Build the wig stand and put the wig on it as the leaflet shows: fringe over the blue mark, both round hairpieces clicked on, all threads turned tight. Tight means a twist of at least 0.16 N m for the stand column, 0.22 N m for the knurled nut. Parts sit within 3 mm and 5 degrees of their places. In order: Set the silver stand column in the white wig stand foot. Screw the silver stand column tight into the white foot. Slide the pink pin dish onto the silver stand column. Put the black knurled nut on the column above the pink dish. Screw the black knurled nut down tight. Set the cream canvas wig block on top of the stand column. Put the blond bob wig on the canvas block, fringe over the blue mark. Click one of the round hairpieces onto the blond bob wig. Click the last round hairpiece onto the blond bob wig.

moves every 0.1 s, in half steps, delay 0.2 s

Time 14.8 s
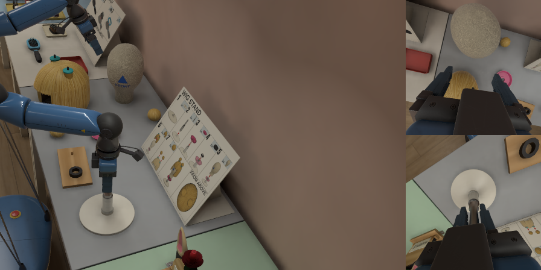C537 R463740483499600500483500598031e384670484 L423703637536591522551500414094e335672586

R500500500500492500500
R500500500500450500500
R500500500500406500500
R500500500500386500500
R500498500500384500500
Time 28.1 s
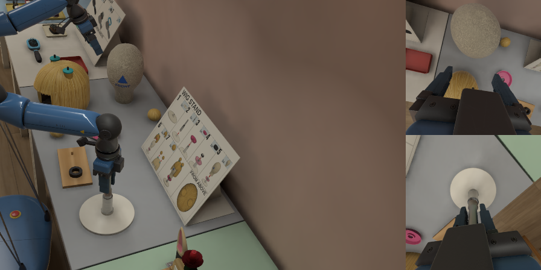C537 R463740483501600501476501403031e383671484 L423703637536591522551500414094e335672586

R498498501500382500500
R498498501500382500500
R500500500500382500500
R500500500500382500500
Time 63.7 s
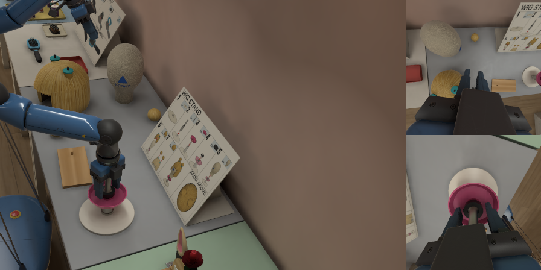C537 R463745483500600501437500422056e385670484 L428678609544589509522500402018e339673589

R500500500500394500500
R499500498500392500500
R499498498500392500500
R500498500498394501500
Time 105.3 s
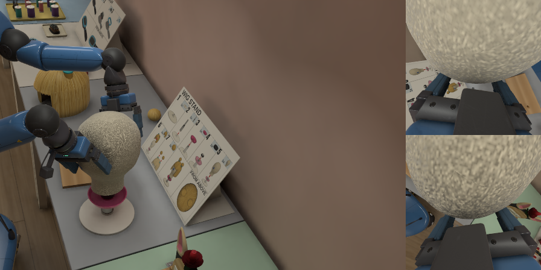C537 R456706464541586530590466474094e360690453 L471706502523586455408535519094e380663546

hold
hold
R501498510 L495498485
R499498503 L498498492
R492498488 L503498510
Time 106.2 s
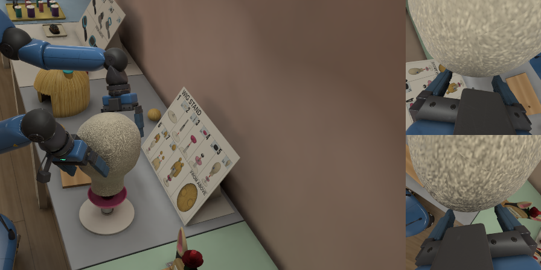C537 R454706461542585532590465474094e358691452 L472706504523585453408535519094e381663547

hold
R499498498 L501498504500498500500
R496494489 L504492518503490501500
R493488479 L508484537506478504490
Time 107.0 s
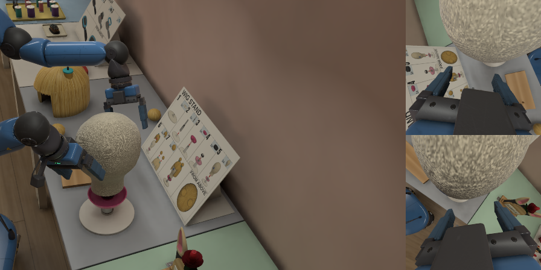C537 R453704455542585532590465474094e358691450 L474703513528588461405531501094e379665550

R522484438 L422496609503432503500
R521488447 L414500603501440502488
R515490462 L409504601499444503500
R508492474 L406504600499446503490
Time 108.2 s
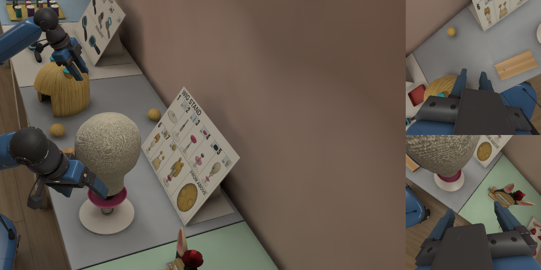C537 R459699435542585532590465474094e368686442 L421702581543588517480528406032e328693563

L409508590495434472500
L424510583492432463500
L450510560492442461500
L478508536490456463500
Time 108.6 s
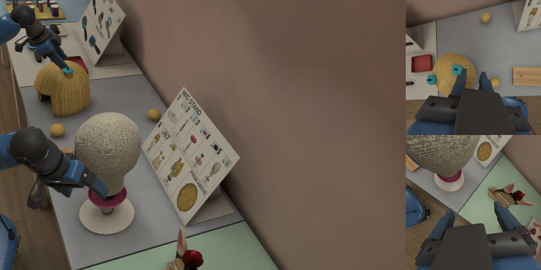C537 R459699435542585532590465474094e368686442 L400704601544583535527525407032e308694559

L496506520493468471500
L502506512493478479500
L510512511496488487500
L513520515
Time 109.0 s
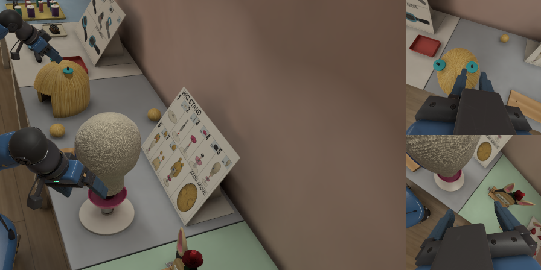C537 R459699435542585532590465474094e368686442 L394706611551573546562506422032e296692553

L509514510
hold
hold
hold
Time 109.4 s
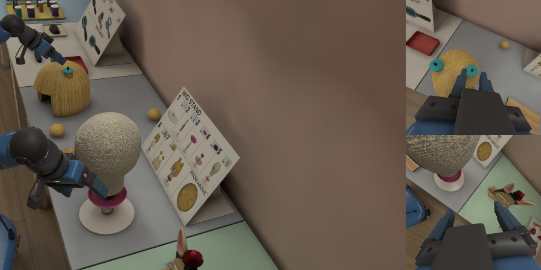C537 R459699435542585532590465474094e368686442 L396709613553571547566500425032e297692553

hold
L507512508499500498500
L516524516
L519532521
L522534522
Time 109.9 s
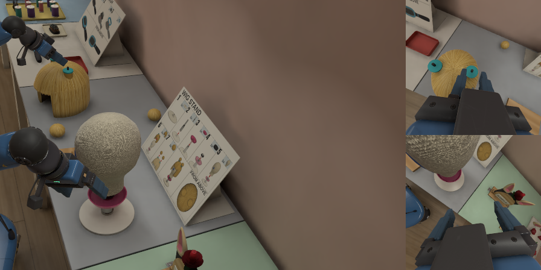C537 R459699435542585532590465474094e368686442 L397711614553571547566500425032e297692553

L519528519
L514518512
L506508506
L501502502
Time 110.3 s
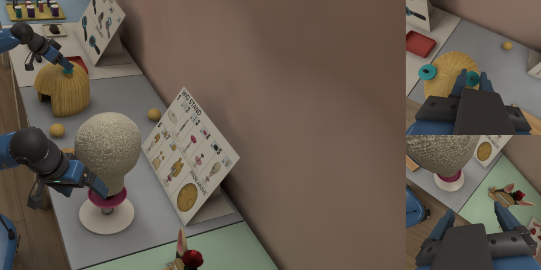C537 R459699435542585532590465474094e368686442 L402717619553571547566500425032e301693554

hold
hold
L500500500500500500468
hold
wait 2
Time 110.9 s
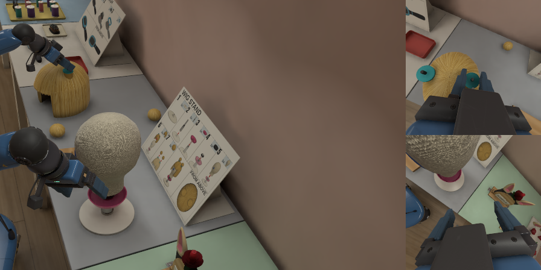C537 R459699435542585532590465474094e368686442 L402718619553571547566500425032e302693555

hold
hold
hold
hold
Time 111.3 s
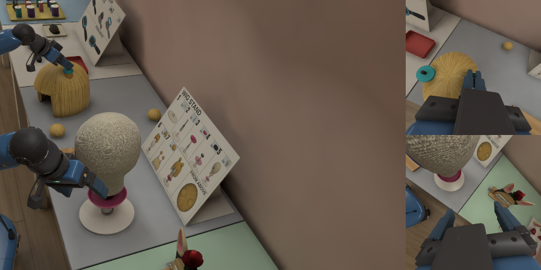C537 R459699435542585532590465474094e368686442 L402718619553571547566500425007e302693555

L500490500
L500474500
L503450497503504503500
L507432489509512510500
L518418477515520514500
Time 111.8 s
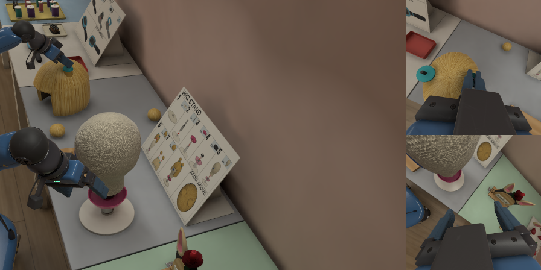C537 R459699435542585532590465474094e368686442 L402716619553571546566499425007e302693555

L533412458517524513500
L547414443516524510500
L556420432513520506500
L560428424510518505500
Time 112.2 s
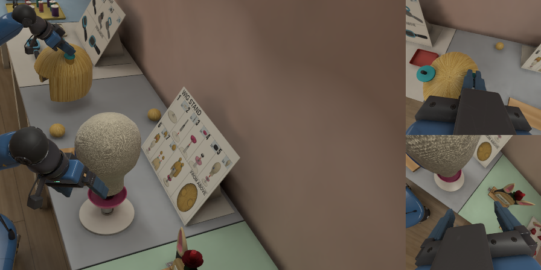C537 R459699435542585532590465474094e368686442 L407697612553571546554514417007e310694559

L563434421509518501500
L564436418510516499500
L564438418510516497500
L563440417508516498500
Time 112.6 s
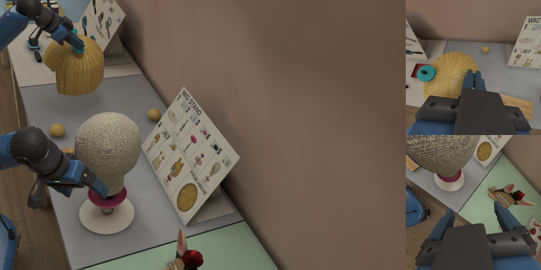C537 R459699435542585532590465474094e368686442 L420681595557569544542522412007e325693563

L561440415508514498500
L561440415507514496500
L561440415507514496500
L557440415507512496500
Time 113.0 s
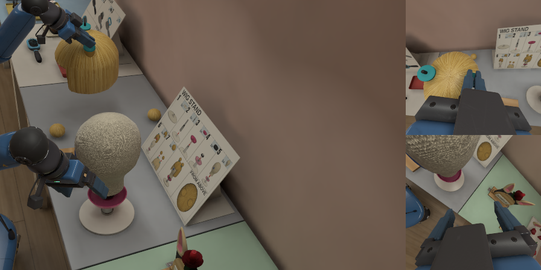C537 R459699435542585532590465474094e368686442 L434668577563566542533527409007e341690559

L554440413507512496500
L553440411507512496500
L553440411507512496500
L549440411505510496500
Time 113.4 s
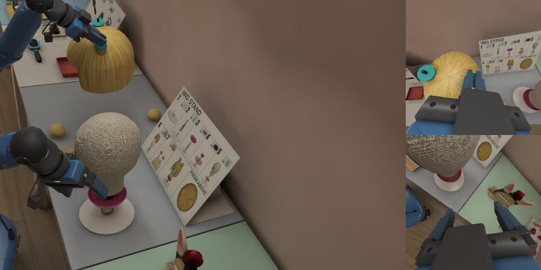C537 R459699435542585532590465474094e368686442 L447655557568562539525530408007e356682550

L546438409503510497500
L544438408501510497500
L541440407501508497500
L537440406499508498500
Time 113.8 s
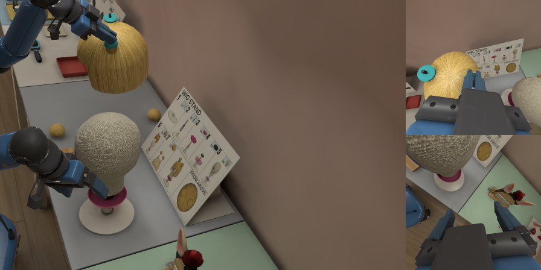C537 R459699435542585532590465474094e368686442 L457642537572559536519532407007e368672538

L534440403497508499500
L529442402496506501500
L525442402494504502500
L522444398490502503500
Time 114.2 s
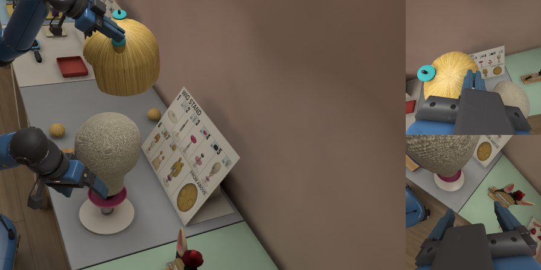C537 R459699435542585532590465474094e368686442 L466629516574560531514531406007e377658525

L519446395489500504500
L514450395487496504500
L512456393482490504500
L507468405478482503500
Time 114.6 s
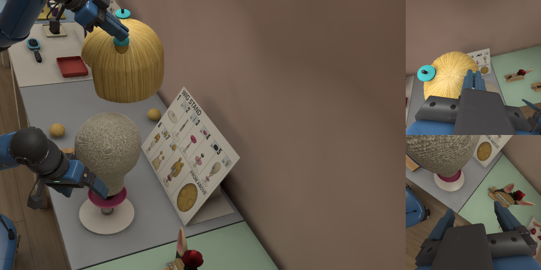C537 R459699435542585532590465474094e368686442 L470618493572564526514524404007e382639513

L504484427479476500500
L501498451482476497500
L500506475486478496500
L499508490491482497500
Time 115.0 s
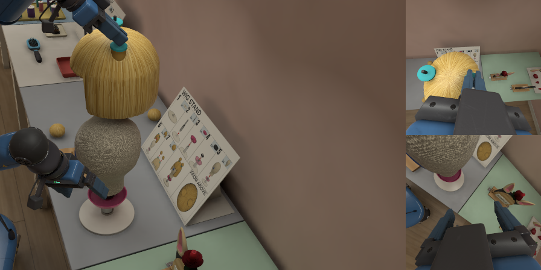C537 R459699435542585532590465474094e368686442 L472612474567570527528510404007e382617503

L499508498493486498500
L499508498496490499500
L497508499497490499500
L497512499497490499500
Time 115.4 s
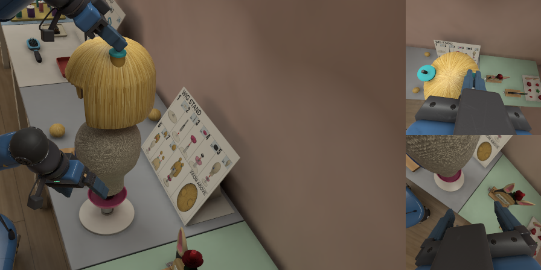C537 R459699435542585532590465474094e368686442 L472614472564570530540502408007e381612501

L498518501
L499516503499498498500
hold
hold
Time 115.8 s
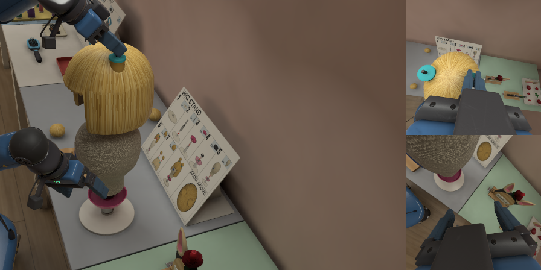C537 R459699435542585532590465474094e368686442 L471618471563571532545500410007e381611500

hold
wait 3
L497498499
hold
L498496501
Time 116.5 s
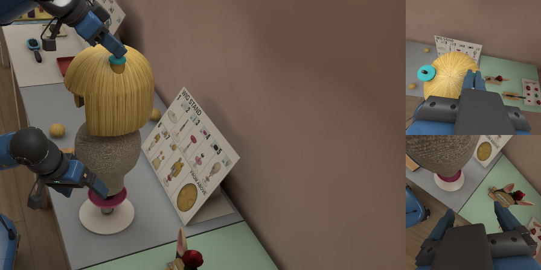C537 R459699435542585532590465474094e368686442 L471618471564570532545499411007e381613501

hold
hold
L498514501
L498534501503498501500
L497558503
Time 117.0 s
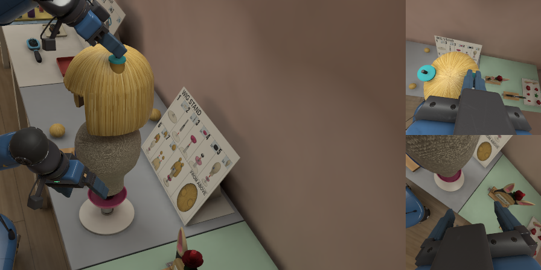C537 R459699435542585532590465474094e368686442 L471618471564570532545500411007e381613500

L496574501503498503500
L498586501
L498586501
L498588501502500499500
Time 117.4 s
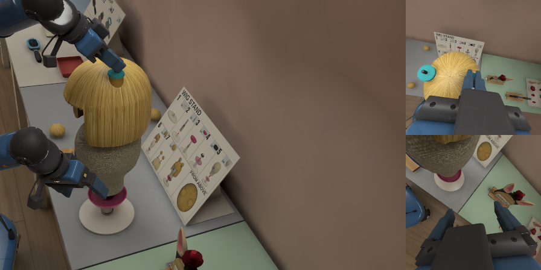C537 R459699435542585532590465474094e368686442 L471628472563571533546501411007e380620501

L498586501
L498584501
L498578501
L498560501
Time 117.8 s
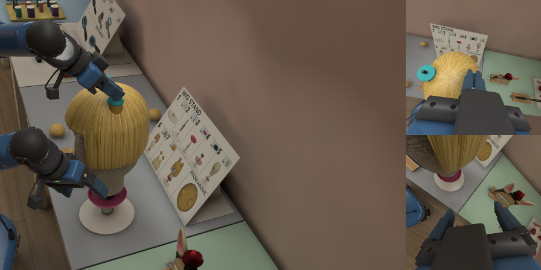C537 R459699435542585532590465474094e368686442 L471650472562570534546502411007e378631503

L498538501
L498518501
hold
hold
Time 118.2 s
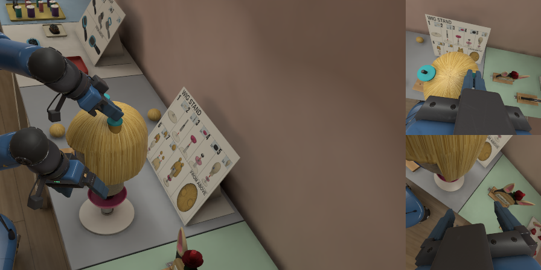C537 R459699435542585532590465474094e368686442 L471664472562571534546502411007e376637504

hold
L498498501
L500504500
L500508500
L500508500
